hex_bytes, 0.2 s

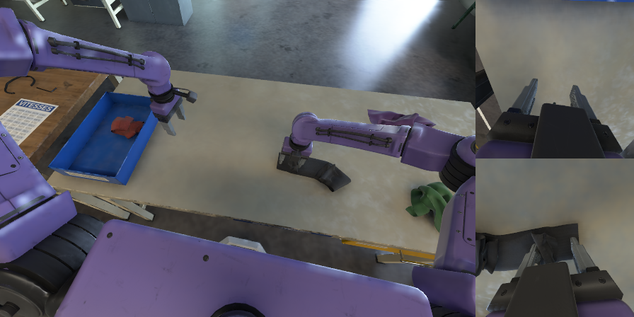R 208 630 346, 3 100 -1, -96 3 27, 62. L -218 499 426, 1 100 -1, 32 0 95, 66. Base. Head 12 60. Camera 1466, 0 87 50, 100 0 0

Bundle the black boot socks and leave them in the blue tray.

8057E38007F57FA7E56E48008008008008008004B6800800800800800
